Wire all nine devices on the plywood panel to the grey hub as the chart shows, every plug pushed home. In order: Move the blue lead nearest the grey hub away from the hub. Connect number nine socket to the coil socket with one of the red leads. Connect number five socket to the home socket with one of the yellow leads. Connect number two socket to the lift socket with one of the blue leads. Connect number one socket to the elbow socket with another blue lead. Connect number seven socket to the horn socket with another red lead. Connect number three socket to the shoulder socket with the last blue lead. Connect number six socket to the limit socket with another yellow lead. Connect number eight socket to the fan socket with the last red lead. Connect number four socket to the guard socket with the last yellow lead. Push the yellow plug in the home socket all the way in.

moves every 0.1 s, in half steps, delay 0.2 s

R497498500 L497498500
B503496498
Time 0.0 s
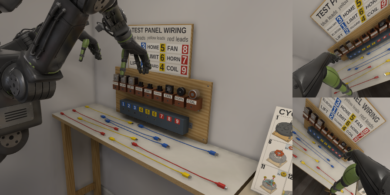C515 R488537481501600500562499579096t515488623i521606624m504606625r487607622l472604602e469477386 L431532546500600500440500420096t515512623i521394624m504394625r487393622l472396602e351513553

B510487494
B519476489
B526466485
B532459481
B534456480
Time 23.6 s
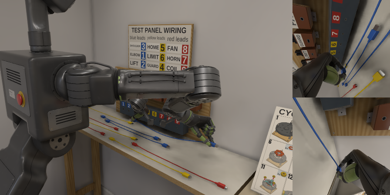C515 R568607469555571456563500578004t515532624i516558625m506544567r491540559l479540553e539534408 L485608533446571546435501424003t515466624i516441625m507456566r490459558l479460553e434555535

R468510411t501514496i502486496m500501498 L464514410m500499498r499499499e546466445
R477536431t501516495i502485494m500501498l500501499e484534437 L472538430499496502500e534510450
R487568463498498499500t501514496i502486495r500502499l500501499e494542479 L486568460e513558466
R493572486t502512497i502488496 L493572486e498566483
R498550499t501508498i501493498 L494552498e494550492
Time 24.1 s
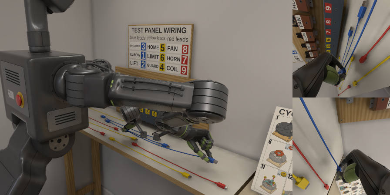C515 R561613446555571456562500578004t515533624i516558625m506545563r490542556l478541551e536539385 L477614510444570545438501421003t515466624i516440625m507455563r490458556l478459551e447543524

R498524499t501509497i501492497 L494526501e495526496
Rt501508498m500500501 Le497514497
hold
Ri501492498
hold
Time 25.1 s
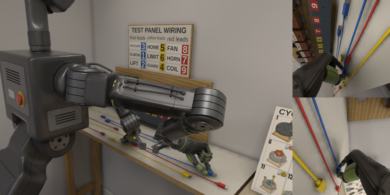C515 R560623445556570456562500579004t515533624i516559626m507545563r490543556l478542551e536544387 L476624510444570544438500421003t516466624i516440625m507455563r490457556l478459551e445555521

Rt500499500i500501500r500500499l500500499 Lt500501500i500499500
Rt500497500i500503500r500500499l500500499 Lt500503500i500498500
Rt500495500i499505500 Lt500504500i500496500
Rt500492500i499509500m500498503r500500503l500500502 Lt500507500i499493500m500502503r500501504l500500502
Rt500496500i499507500m500500504r500499504l501498505 Lm500501506r500501503l500501503
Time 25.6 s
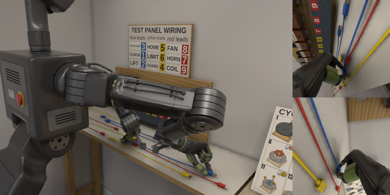C515 R560623445556570456562500579008t515530624i516561626m507545564r490543556l478542551e536544387 L476624510444570544438500421007t516468624i516438625m507455563r490457556l478459551e445555521

Rm500500505r500498507l501497505 Li499497500m500500507r500502506l501502506
Ri500500499m500500503l500499504 Lm500500506r500501504
Rm500500502r500501503l500500503 Lm500500505l500500503
Rm500500502r500500502 Lr500500502l500500502
Rr500499503l501500502 Lr500500502l500500502
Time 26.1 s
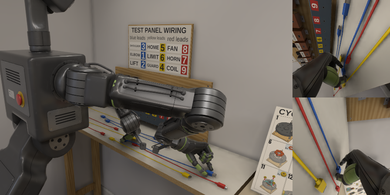C515 R560623445556570456562500579016t515525624i515569625m507544569r490541563l478540556e536544387 L476624510444570544438500421016t515475624i515432625m507456571r490459562l479461557e445555521

Rm500500502 Lm499500501r500500502
R497484500m500500502 L497486500r500500502e506484499
R497468500l500499501 L497468500m500500501e509466502
R497458500m499500502 L498460499e507458504
R498458499m499500502 L498460499e507462501
R498472499 L497472500e503472503
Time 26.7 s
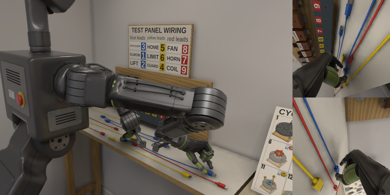C515 R560620445556570456562500579016t515525624i515568625m507544572r490540566l479540559e536543386 L476621510444570544438501421016t515475624i515432625m506457574r490459565l478461559e446551522

Rm500500502
Rm500500501
hold
R496496502 L496498502
R473488519500498500500 L478490523500506500500
